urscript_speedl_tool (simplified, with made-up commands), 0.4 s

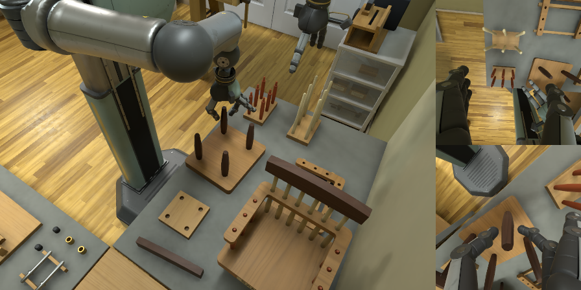R 21 700 673, 0 100 1, 93 -1 38, 32, tips 0 -26 145, 23 95 136, 0 24 146, -23 96 135. L 249 507 729, 0 100 0, -54 0 -84, 126, tips 0 76 145, 23 -74 147, 0 -74 147, -23 -74 147. Base. Camera 823, 0 79 61, 100 0 0

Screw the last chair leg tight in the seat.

right: speedl(in_tool([0.002, -0.002, 0.010, 0.01, -0.01, -1.97]), a=5)
right: rq_move(191)
right: set_thumb([0.000, 0.000, 0.000])
right: set_index([0.000, 0.009, -0.010])
right: set_middle([0.000, 0.000, 0.000])
right: set_ring([0.000, 0.005, -0.004])
left: speedl(in_tool([0.000, 0.000, 0.000, 0.00, 0.00, 0.00]), a=5)
left: rq_move(0)
left: set_thumb([0.000, 0.000, 0.000])
left: set_index([0.000, 0.000, 0.000])
left: set_middle([0.000, 0.000, 0.000])
left: set_ring([0.000, 0.000, 0.000])
set_base([0.000, 0.000, 0.000])
